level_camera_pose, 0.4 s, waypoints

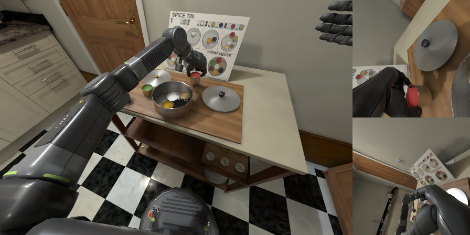R 321 49 265, -99 -11 5, 2 27 96, 96, tips 15 -12 123, 21 106 124, 4 106 125, -13 107 122, -28 104 102. L 96 353 544, 1 92 39, -100 0 3, 31, tips 15 -14 124, 15 -77 125, 6 -43 69, -10 -40 61, -21 -40 55. Camera 429, -2 80 61, 100 2 0
R580512316401489505502527596096t500500500i500500500m500500500r500500500l500500500 L524588386501592539400500503031t500500500i500500500m500500500r500500500l500500500

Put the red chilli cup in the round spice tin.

L517571379501592539400500503016t501488499i501512499m500500496r500499496l500499497
